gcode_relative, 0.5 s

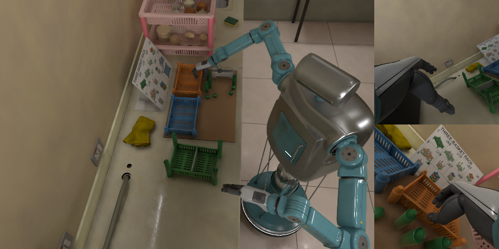R 292 -671 92, 12 -6 -99, 88 -45 14, 26, tips 15 26 124, 21 67 126, 4 67 125. L 483 201 395, 18 -50 -84, -79 44 -43, 96, tips 16 13 123, 21 -104 125, 4 -107 125. Base. Camera 749 546 1418, -16 -56 -81, -93 35 -6

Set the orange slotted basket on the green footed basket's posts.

T1 G91 G1 X-2.0 Y-0.1 Z-31.1 A0.1 B-0.3 C0.0 S24.9
T1 M100 (thumb) 0.3 0.9 -0.1
T1 M100 (index) 0.0 -1.6 0.0
T1 M100 (middle) 0.0 -1.5 0.0
